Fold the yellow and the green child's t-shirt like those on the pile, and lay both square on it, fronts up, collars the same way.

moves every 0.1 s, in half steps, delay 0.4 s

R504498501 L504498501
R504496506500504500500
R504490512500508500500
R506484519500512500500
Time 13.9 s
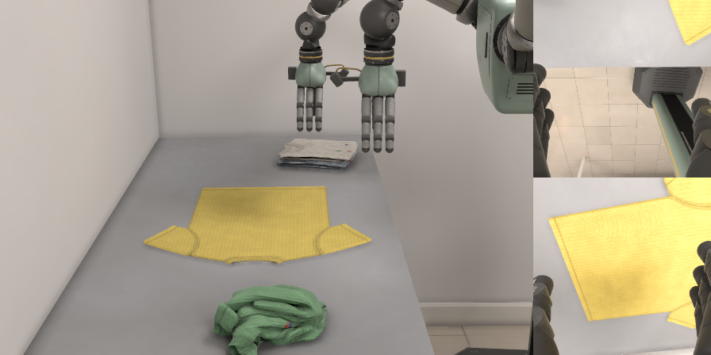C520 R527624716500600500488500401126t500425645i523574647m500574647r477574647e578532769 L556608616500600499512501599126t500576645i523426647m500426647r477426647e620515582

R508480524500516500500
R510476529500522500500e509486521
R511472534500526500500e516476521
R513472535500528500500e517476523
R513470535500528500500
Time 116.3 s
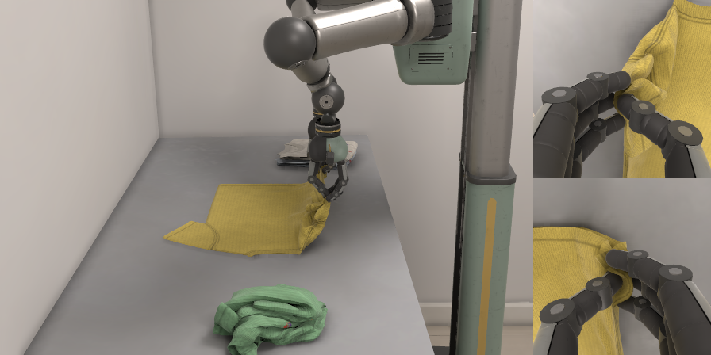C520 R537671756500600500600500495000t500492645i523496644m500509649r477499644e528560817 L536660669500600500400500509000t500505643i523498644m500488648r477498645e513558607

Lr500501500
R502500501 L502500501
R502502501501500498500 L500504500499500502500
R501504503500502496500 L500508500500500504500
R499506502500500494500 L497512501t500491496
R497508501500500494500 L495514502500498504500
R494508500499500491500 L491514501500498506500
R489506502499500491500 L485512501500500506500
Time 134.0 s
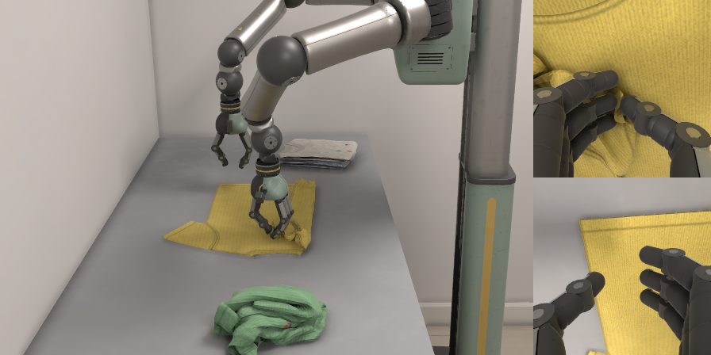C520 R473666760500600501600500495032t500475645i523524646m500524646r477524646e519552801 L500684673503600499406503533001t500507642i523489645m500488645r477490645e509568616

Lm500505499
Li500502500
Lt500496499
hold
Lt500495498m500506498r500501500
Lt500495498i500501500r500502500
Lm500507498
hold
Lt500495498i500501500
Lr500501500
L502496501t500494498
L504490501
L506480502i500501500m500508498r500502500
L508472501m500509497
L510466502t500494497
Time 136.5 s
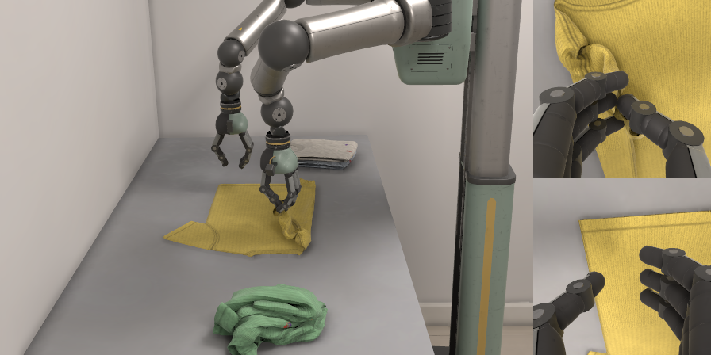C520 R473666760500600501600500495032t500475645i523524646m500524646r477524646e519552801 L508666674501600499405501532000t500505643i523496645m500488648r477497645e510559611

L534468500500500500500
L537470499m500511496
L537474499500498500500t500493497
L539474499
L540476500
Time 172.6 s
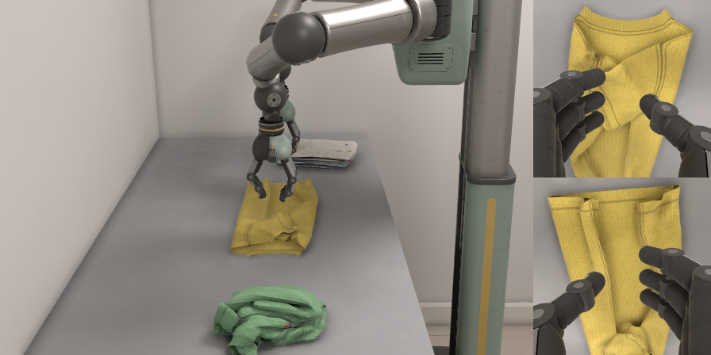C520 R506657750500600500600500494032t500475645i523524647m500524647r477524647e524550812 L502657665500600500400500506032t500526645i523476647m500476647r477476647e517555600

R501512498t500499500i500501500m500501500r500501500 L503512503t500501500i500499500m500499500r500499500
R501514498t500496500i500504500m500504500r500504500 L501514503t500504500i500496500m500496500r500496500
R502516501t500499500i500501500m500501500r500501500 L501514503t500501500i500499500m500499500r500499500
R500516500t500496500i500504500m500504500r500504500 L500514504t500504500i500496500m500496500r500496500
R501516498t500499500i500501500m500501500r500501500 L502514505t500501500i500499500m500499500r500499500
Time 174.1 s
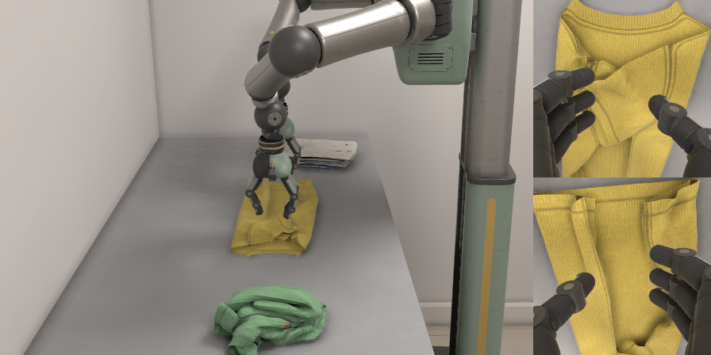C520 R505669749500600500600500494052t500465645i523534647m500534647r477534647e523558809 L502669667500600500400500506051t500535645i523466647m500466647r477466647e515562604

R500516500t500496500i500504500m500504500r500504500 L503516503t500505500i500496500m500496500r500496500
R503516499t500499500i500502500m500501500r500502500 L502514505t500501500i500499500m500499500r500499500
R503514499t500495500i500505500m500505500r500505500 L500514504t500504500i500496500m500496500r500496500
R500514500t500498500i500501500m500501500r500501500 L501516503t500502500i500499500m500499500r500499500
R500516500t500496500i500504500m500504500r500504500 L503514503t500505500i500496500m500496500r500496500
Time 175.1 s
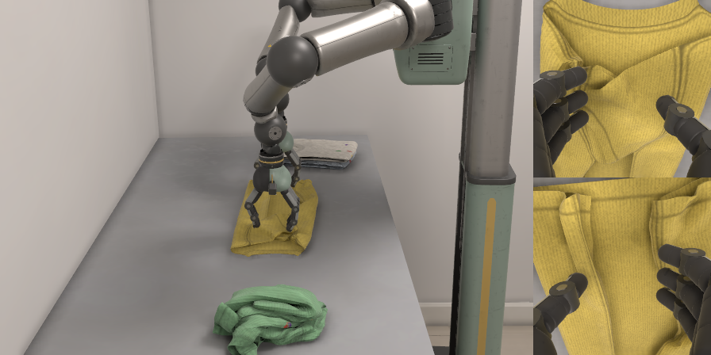C520 R505679748501600500600499494066t500457645i523541647m500541647r477541647e522564807 L502678668501600500400501506065t500542645i523460647m500460647r477459647e514567607

R503508499t500495500i500505500m500505500r500505500 L501506503t500504500i500496500m500496500r500496500
R502506501t500493500i500507500m500507500r500507500 L502506501t500507500i500493500m500493500r500493500
Rt500490500i500510500m500510500r500510500 Lt500510500i500490500m500490500r500490500
Rt500488500i500511500m500511500r500511500 Lt500512500i500489500m500489500r500489500
Rt500488500i500511500m500511500r500511500 Lt500512500i500489500m500489500r500489500
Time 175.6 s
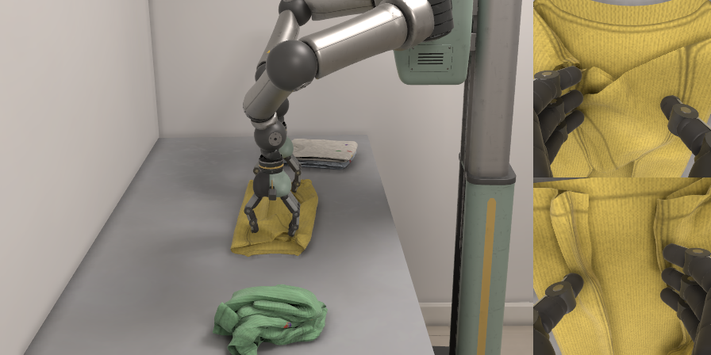C520 R504682748501600500600499494075t500453645i523545647m500545647r477545647e522567805 L502681669501600500400501506073t500546645i523456647m500455647r477455647e514569608

Rt500488500i500511500m500511500r500511500 Lt500512499i500489499m500489499r500489499
Rt500490500i500510500m500509500r500510500 Lt500511499i500491499m500491499r500491499
Rm500506499 Li500494500
R502500501 L502500501t500504500i500497500r500497500
hold
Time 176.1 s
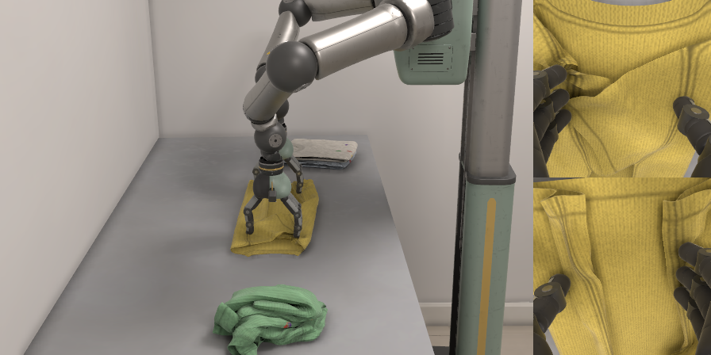C520 R504683748501600500600499494106t500438645i523561647m500561647r477561647e522567805 L502682669501600500400501506104t500561646i523440647m500440647r477440647e514570608

R502502501 L502502501
hold
R502502501 L502502501
hold
R502502501 L502500501
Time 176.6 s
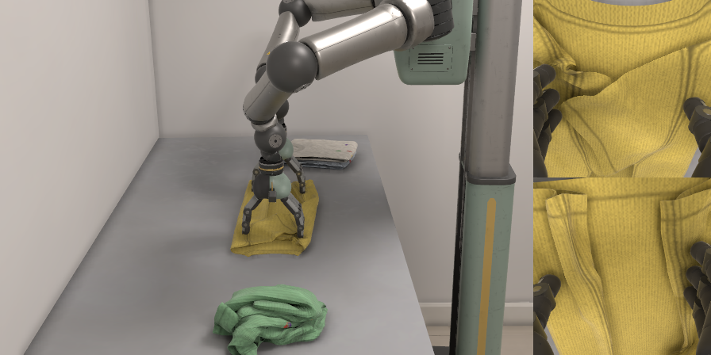C520 R504683748501600500600499494118t500432645i523568647m500567647r477568647e522567805 L502682669501600500400501506116t500568645i523434647m500434646r477434646e514570608

L502500501
R502502501 L502502501
L502502501
R502502501 L502502501
hold
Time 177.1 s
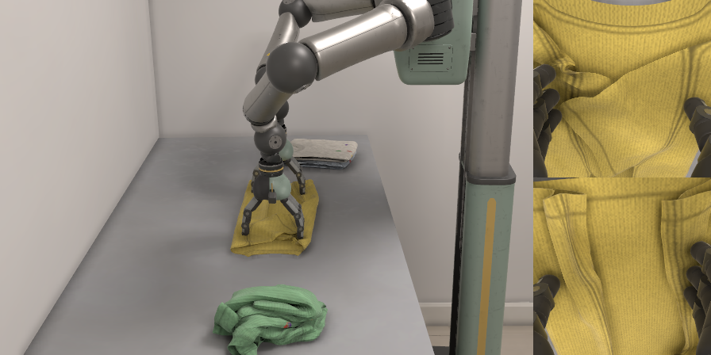C520 R504684748501600500600499494118t500431645i523568647m500567646r477568647e522568805 L502683669501600500400501506116t500568645i523434647m500434646r477434646e514570608

R502502501t500499499 L502500501
L502502501
hold
L502502501
R502500501
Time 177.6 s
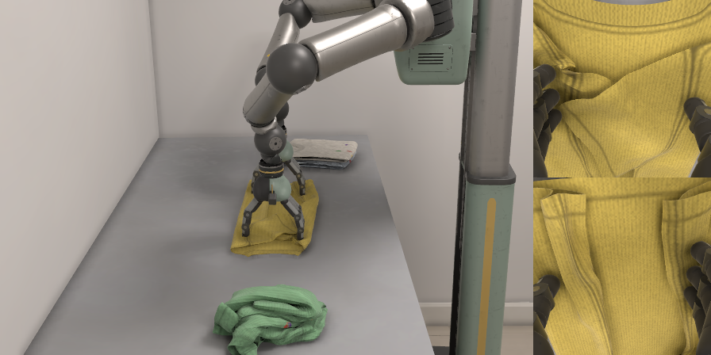C520 R504684748501600500600499494118t500431645i523568647m500567646r477568647e522568805 L502684669501600500400501506116t500568645i523434647m500434646r477434646e514571609

R502502501 L502502501
hold
Rt500500501
hold
R502500501i500499499r500499499 Lr500501500
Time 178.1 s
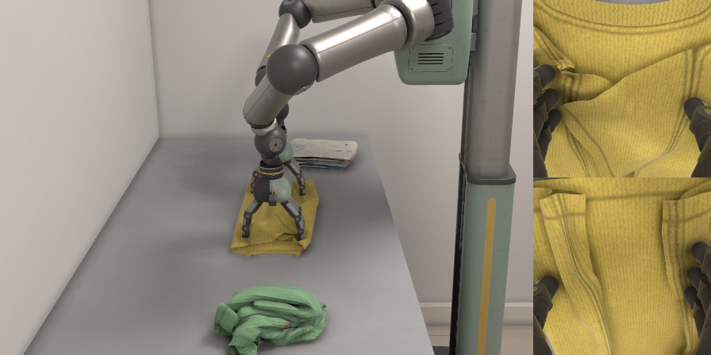C520 R504685748501600500600499494119t500431644i523568647m500567646r477568647e522568805 L502684669501600500400501506116t500568645i523434647m500434646r477434646e514571609

hold
Rt500501500
L502500501500500500500
hold
Ri500500501r500500501
L502500501
hold
R502502501
L502500501t500499500
hold
Lr500500501
hold
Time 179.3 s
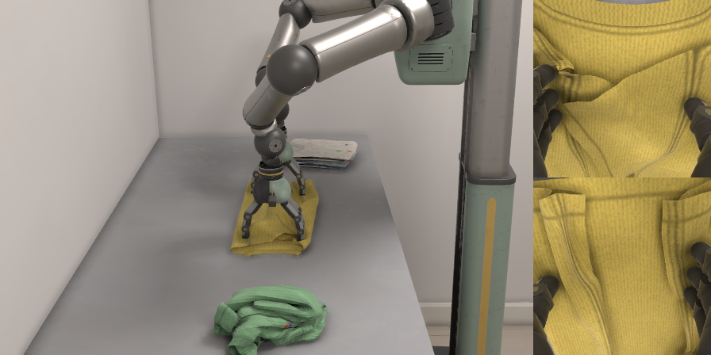C520 R504685748500600500600500494119t500431645i523568647m500568646r477568647e522568805 L502685669501600500400501506116t500568645i523434647m500434646r477434646e514571609

Rt500501500
R499502502 L504500501500498500500
R497500503500496500500 L508500501500496500500
R493500502500492500500 L512500502500494500500r500500499
R490502503501492498500 L514500503500490500500
R488502504501490498500r500500499 L516502504500488500500
R483500504500488500500 L518502504500488500500t500499500r500499500
R482500504498486499500t500499500 L521500506500486500500
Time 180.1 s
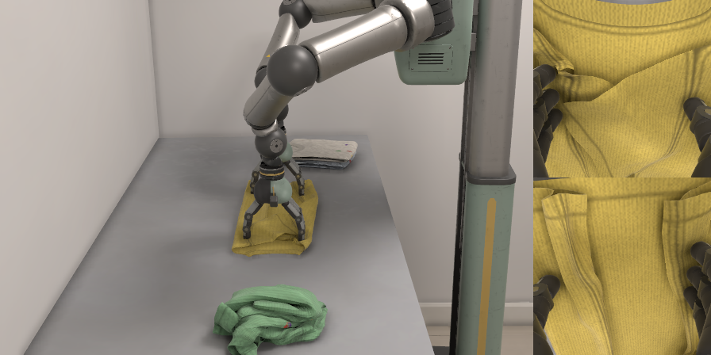C520 R503685748500600500600500497118t500432645i523568647m500568646r477568647e522568805 L503685669501600500400501503116t500568645i523434647m500434646r477434647e514572609

R480502501498484499500i500499499 L523500507498486499500
R478500501500482500500r500500501 L525500507498484499500
R477500500500482500500 L526502510500482500500
R475502499501482498500 L526502510500480500500
R475500499501480498500t500500501i500500501 L528500510500480500500
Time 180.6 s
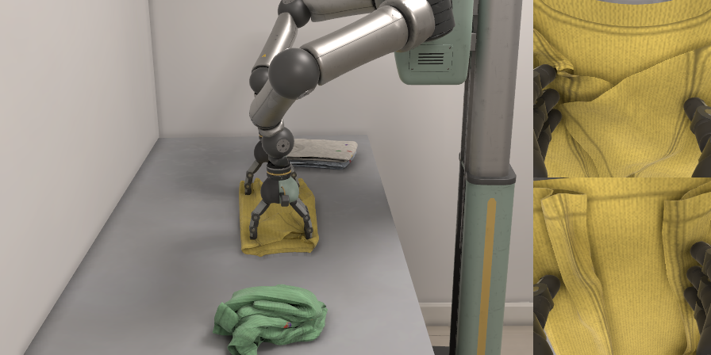C520 R498685749501600499600499509119t500431645i523568647m500568646r477568646e521567803 L507685670501600500400501491116t500568645i523434647m500434646r477433647e514573609

R477500498500480500500 L527500512500482500500
R477502498500480500500 L527502512500482500500r500501500
R478502496500480500500 L527502514500480500500
R476500495500480500500 L526502516500480500500t500498501m500499501
R477500493501482498500r500499500 L526502516500482500500
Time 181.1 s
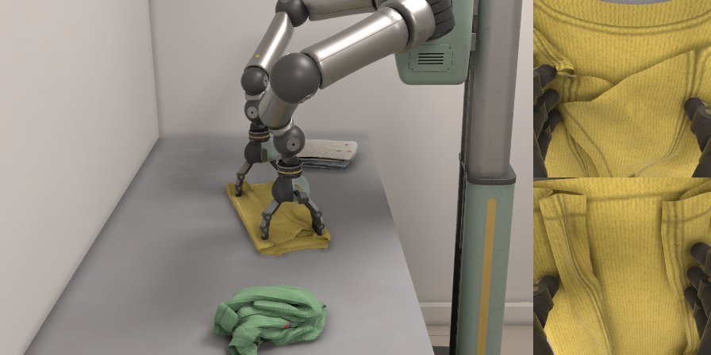C520 R491685748501600500596499526119t500431645i523568646m500568646r477568647e519566799 L514685673501600500404501474116t500568645i523434647m500434646r477433647e515576609

R477502493501482498500 L528500517501482498500
R485502494500486500500t500500499 L519502511500486500500
L509502505500494500500
hold
Lm500500499
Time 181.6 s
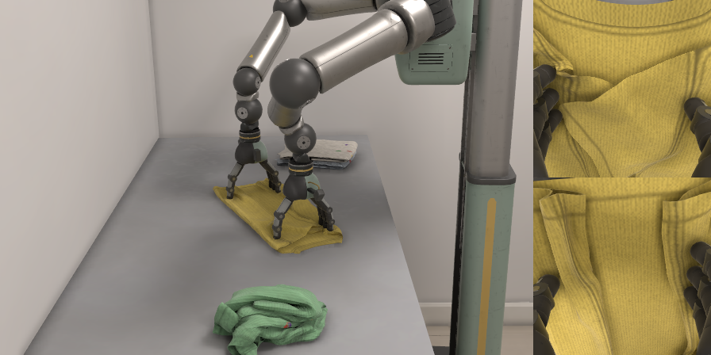C520 R484685747501600500590499543119t500431646i523568647m500568646r477567647e518565793 L521685677501600501410501457117t500568645i523434647m500434647r477434646e515579611

hold
R495500496501494498500 L508502507500494500500
R486500493501486498500 L518502515500486500500t500497500
R482502491500482500500 L525500520500482500500
R480502490500480500500 L525500520500480500500
R483500489500480500500t500500501 L524502522501480498500t500498501
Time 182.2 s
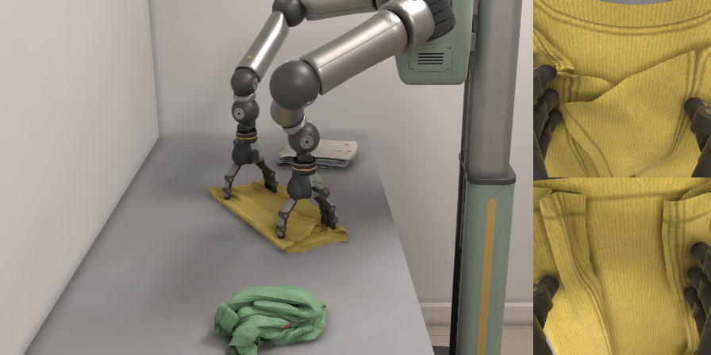C520 R484685747501600500589499546119t500431645i523568647m500568646r477567647e517565792 L522685677501600500411501454117t500568645i523434647m500434647r477434646e515580612

R483500487500480500500 L523502524501482498500
R482502485500480500500 L521500523500482500500
R482502485500480500500 L521500523500482500500t500498501
R484500486500480500500 L523502524500480500500r500499500
R486500486501480498500 L521500525500480500500
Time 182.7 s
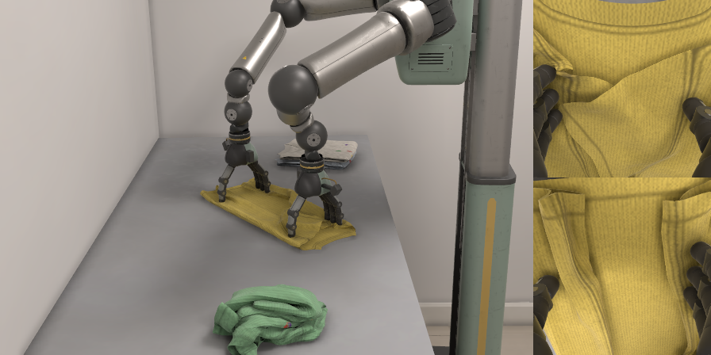C520 R478685744501600500580499560119t500431645i523568647m500568646r477567647e516564786 L528685682501600501421501439116t500568645i523434647m500434646r477434646e514584617

R487502484501480498500 L520500527501480498500
R487502482500480500500 L520502527501480498500m500501500
R487500482500482500500 L518502526500482500500
R488500481500480500500i500499500 L517500528500482500500r500501500
R490502481500480500500t500500499 L517502528500480500500
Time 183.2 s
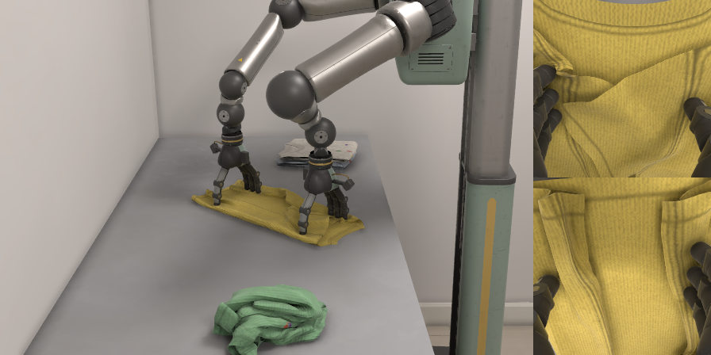C520 R473684740501600500567499574119t500431645i523568647m500568646r477567647e515564778 L533685688500600501433501426116t500568645i523434647m500434646r477433646e513588623

R490502481502480501500 L517502528500480500500m500499500
R492500480503482499500 L516500527501482498500
R493500478500480500500 L515502529501480498500
R493502478500480500500 L514500531500480500500
R494502481500482500500 L512500530500482500500
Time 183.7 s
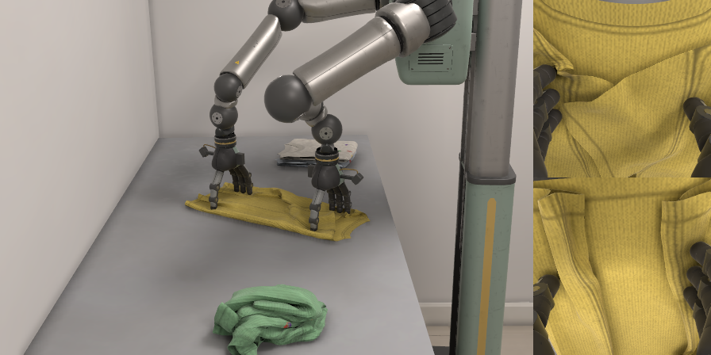C520 R469685735501600500553500585119t500431645i523567646m500568646r477567647e514565771 L537685695500600501448501415116t500568645i523434647m500435646r477434646e512592631

R497500480500480500500 L512502532502480501500
R497500480500480500500 L512500530502480501500
R498502478500482500500t500500501 L511500528500482500500t500498500i500499500m500500501r500500501
R499502480500484500500 L507502526500482500500
R501500481500484500500 L505500526501484498500
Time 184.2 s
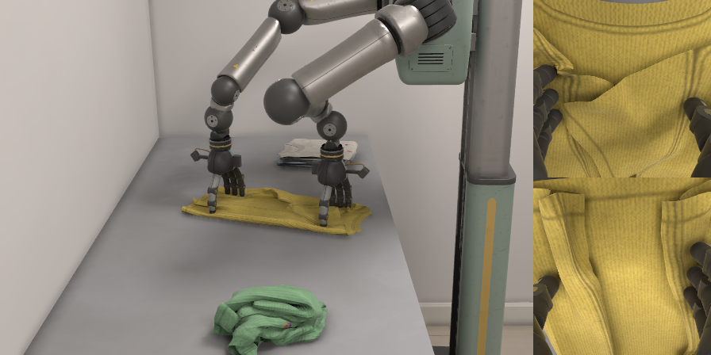C520 R466685729501600501537499593119t500431644i523567646m500568646r477567647e515565764 L541685703500600501464501407117t500568645i523434647m500434646r477434646e512595640

R502502484500486500500 L506500524501486498500m500501500
R501502485500488500500 L505502521500488500500r500500499
R502500488500490500500 L504502517500490500500i500501500
R503502491500490500500 L503500514502492501500
R503502493502492501500 L504500512502494501500m500500499
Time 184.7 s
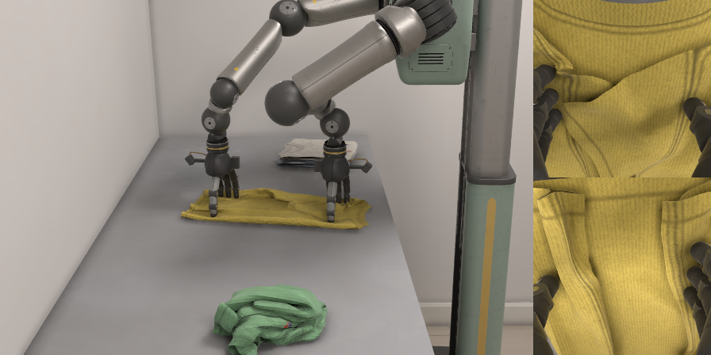C520 R465684724500600501521499598119t500431645i523567646m500568646r477567647e516566757 L542685710501600501480501402116t500567645i523433647m500434647r477434647e512597647

R504500495 L503502510500496500500t500499501
R505502498501498498500i500500501
R504502501 Lm500499500
Li500499500
Ri500499500
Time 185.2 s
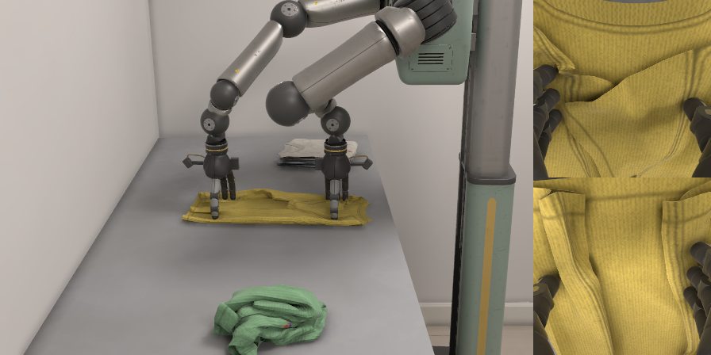C520 R464684721500600501512499599119t500431645i523567646m500568646r477567647e516566755 L543685713500600501487501401115t500567645i523434647m500435647r477434646e512598650

hold
R504494501t500501500 L500492500e494488500
R504478501e497492507 L500476500r500500501e483470506
R504464501e494486515 L502464501e474454512
R504458501e496484518 L503460503t500500499e473448516
R504462501500502500500t500501500m500499500e497488514 L500464500t500499500i500501500m500502500r500501500e476450512
